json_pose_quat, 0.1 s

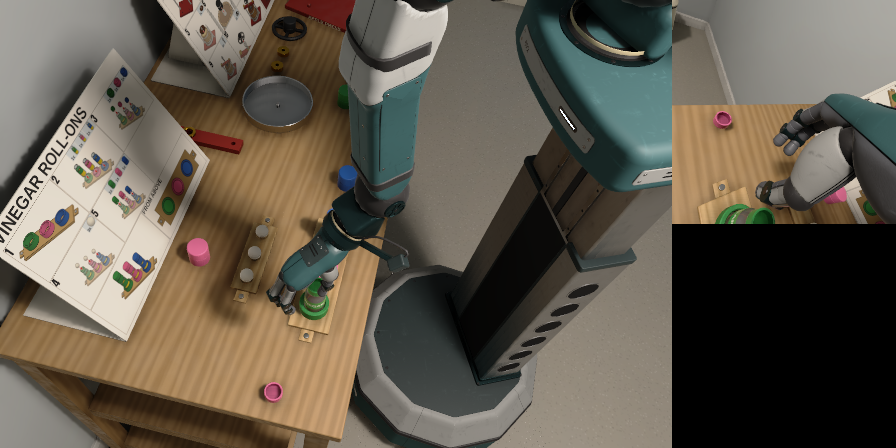R 471 124 147, 0 2 -100, 97 22 1, 43, tips 15 18 124, 24 76 125, 6 76 125. Base. Camera 577 514 987, -18 -52 -84, -97 22 8
{"arm": {"position": [0.471, 0.124, 0.147], "rotation": [0.007, -0.623, -0.782, -0.010], "gripper": 0.043, "thumb": [0.015, 0.018, 0.124], "index": [0.024, 0.076, 0.125], "middle": [0.006, 0.076, 0.125]}, "base": [0.000, 0.000, 0.000]}

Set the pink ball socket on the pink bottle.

{"arm": {"position": [0.501, 0.169, 0.142], "rotation": [0.004, -0.589, -0.808, -0.004], "middle": [0.006, 0.075, 0.125]}}
